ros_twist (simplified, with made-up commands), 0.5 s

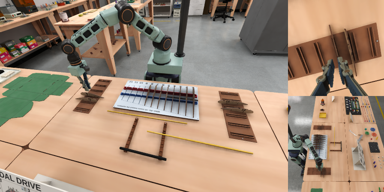R 437 -444 69, 1 0 -100, 100 -1 1, 13. Base. Camera 1010 140 611, -70 -23 -68, -25 97 -7

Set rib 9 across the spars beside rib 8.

twist: {linear: {x: 0.012, y: 0.003, z: -0.084}, angular: {x: 0.00, y: 0.01, z: 0.00}}
gripper: {position: 0.000}
cmd_vel: {linear: {x: 0.000, y: 0.000}, angular: {z: 0.000}}
